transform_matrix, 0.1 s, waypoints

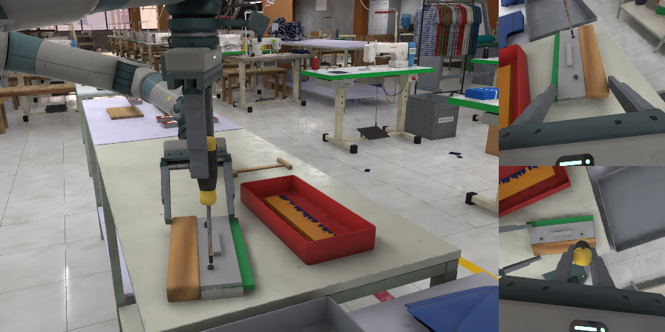R 516 -378 195, 0 0 -100, -44 -90 0, 31. L 544 -199 37, -15 -75 -64, -98 20 0, 111. Base. Camera 384 -969 389, 31 90 -31, 94 -33 -2
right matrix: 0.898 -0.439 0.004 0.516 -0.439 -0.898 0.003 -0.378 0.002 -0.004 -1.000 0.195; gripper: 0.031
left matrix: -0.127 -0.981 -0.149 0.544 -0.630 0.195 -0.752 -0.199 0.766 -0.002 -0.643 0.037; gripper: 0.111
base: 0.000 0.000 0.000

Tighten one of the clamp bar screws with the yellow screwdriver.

right matrix: 1.000 -0.013 0.003 0.516 -0.013 -1.000 0.004 -0.380 0.003 -0.004 -1.000 0.195; gripper: 0.000
left matrix: -0.122 -0.980 -0.159 0.545 -0.632 0.200 -0.749 -0.199 0.766 0.009 -0.643 0.037; gripper: 0.107
